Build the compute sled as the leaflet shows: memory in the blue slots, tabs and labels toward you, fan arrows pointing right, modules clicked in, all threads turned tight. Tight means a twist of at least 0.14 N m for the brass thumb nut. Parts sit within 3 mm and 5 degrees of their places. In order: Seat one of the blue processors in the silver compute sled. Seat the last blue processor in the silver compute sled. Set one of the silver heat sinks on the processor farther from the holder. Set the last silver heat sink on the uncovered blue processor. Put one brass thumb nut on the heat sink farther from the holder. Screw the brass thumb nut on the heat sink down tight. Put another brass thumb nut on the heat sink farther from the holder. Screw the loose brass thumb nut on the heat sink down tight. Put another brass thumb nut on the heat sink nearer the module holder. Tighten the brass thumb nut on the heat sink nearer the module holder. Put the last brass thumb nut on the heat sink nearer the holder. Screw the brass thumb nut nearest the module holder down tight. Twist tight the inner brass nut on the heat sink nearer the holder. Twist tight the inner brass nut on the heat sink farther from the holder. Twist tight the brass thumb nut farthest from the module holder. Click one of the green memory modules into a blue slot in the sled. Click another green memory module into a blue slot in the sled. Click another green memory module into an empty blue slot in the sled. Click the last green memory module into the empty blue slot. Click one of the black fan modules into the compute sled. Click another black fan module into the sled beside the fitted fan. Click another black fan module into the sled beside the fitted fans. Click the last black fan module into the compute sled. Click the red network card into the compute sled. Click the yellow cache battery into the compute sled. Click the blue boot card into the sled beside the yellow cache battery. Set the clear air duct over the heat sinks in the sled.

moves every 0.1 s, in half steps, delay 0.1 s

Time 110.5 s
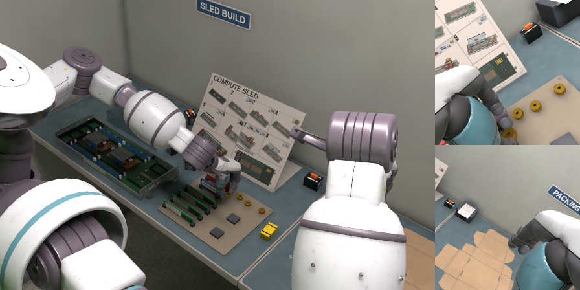C537 R565651402500600499567501574119t521486652i530630654m506630655e527677306 L514767539501600500433501426005t521460653i524423654m509445579e399673570

L433466544e422468522
L422474554e408472523
L414490557e402484522
L417490560e399486515
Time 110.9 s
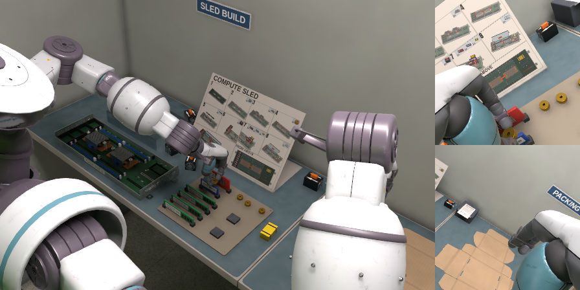C537 R565651402499600499567501574119t521486652i530630654m506630655e527677306 L501760547501600500433501426005t521460653i524423654m509445579e383667574

L418494559e399490511
L416496558e399490506
L414502557e400494502
L418494559e401490496
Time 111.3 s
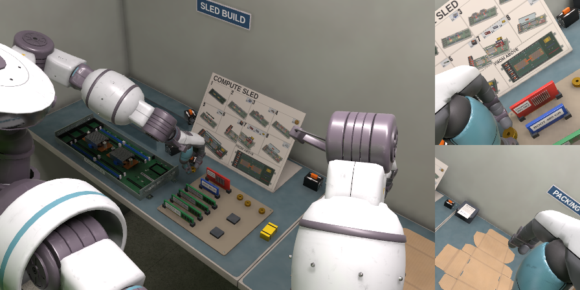C537 R565651402499600499567501574119t521486652i530630654m506630655e527677306 L482758560501600500433501426005t521460653i524423654m509445579e361665577

L416498558e401492491
L414502557499500502500e401496487
L415498559e402496482
L417496560e404496479
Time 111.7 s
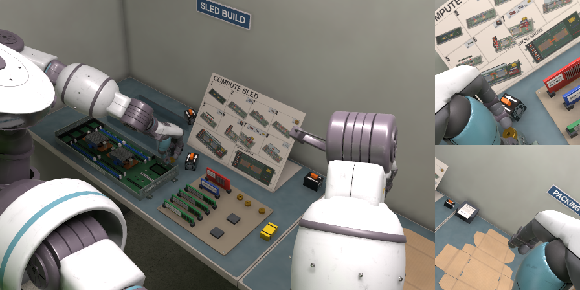C537 R565651402499600499567501574119t521486652i530630654m506630655e527677306 L464758573500600500433500426005t521460653i524423654m509445579e339664575

L416500558e410500476
L416500558e412500472
L416496558e414498469
L414498557e418500466
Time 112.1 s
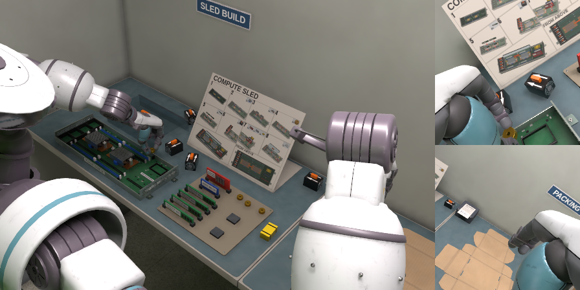C537 R565651402500600499567501574119t521486652i530630654m506630655e527677306 L445757585500600500433500426005t521460653i524423654m509445579e318663569

L415498559e422502464
L416498558e429504463
L416498558e431502463
L416500558
